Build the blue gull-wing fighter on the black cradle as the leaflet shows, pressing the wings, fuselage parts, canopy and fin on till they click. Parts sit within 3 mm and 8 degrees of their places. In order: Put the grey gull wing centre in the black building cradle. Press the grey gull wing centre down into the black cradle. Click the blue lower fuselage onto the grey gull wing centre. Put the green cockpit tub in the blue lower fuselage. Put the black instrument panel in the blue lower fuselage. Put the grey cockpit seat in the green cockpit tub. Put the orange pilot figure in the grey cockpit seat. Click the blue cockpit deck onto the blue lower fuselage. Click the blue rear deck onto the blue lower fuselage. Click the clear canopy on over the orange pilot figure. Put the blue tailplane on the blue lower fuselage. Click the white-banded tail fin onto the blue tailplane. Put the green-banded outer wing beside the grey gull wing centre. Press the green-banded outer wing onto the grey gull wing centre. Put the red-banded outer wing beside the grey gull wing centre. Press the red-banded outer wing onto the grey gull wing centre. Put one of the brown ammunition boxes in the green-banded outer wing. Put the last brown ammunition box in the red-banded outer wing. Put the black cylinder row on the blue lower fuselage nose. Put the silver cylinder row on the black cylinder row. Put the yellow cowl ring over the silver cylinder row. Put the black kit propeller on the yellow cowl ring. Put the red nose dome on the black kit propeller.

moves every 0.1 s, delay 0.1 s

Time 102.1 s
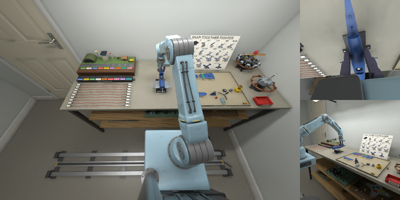C557 R528653422499600501600501501030e536563351

R500504500
R500504500
R500504499
R500505499
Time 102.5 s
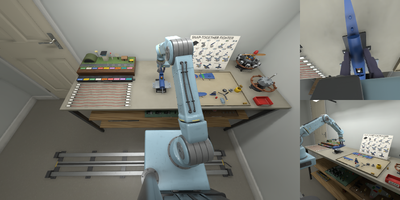C557 R528655421499600501600501501030e536563351

R500506500
R500510500500500501500
R499512500500500502500
R499515500
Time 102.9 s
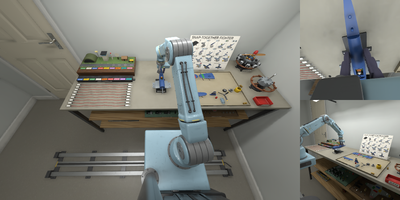C557 R528657422498600501600502500030e536564352

R499519500500500503500
R499520500
hold
hold
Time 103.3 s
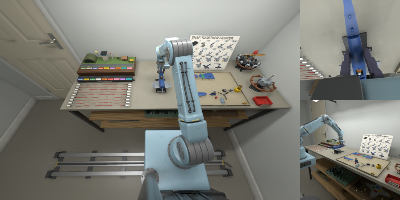C557 R528657422499600501600501500030e536565353

R499512501499500502500
R500506501499500501500
R500502501500500500500
R500500501
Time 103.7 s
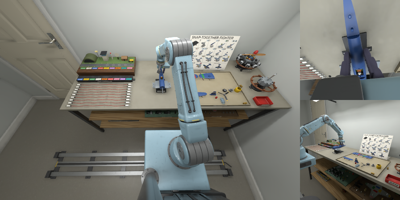C557 R528656421499600501600501500030e536564352

R500499501
hold
hold
R499499501
R499499501500500500510
R499499501500500500507
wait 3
